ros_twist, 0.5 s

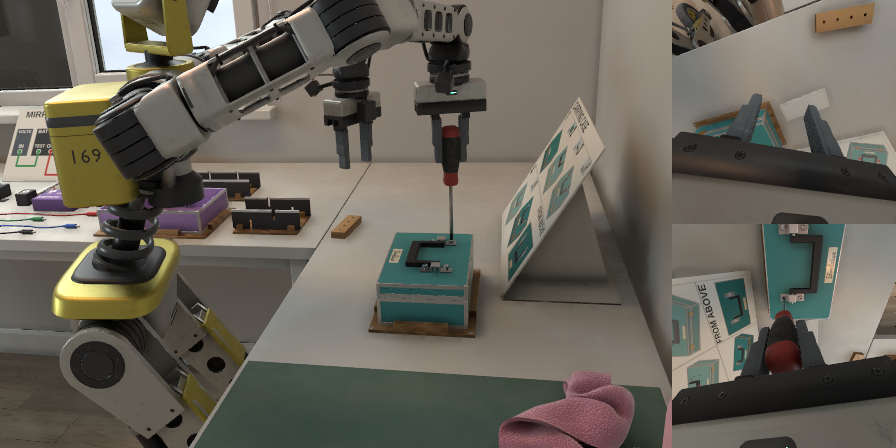R 492 29 243, 1 -1 -100, -100 4 -1, 29. L 340 201 201, 0 0 -100, 71 71 0, 52. Base. Camera 281 -1114 552, 1 94 -34, 100 -3 -6

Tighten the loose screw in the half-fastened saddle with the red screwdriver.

right_twist: {linear: {x: 0.001, y: 0.000, z: 0.016}, angular: {x: 0.00, y: 0.00, z: 2.16}}
right_gripper: {position: 0.000}
left_twist: {linear: {x: 0.000, y: 0.000, z: 0.000}, angular: {x: 0.00, y: 0.00, z: 0.00}}
left_gripper: {position: 0.052}
cmd_vel: {linear: {x: 0.000, y: 0.000}, angular: {z: 0.000}}
